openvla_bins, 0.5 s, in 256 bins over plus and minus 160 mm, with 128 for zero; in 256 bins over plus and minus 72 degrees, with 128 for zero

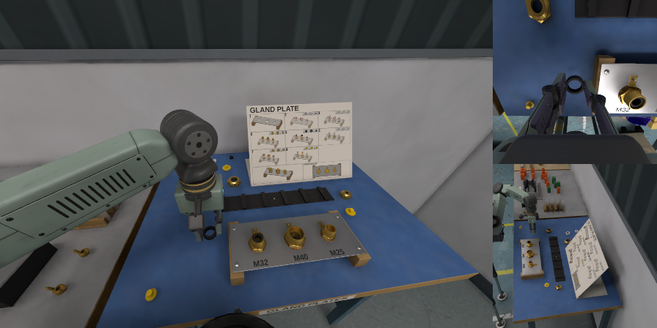R -91 156 398, -1 81 59, 99 -7 11, 30. Base. Camera 1323, 0 -81 -58

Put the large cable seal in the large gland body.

208 103 123 128 128 128 44 128 128 128
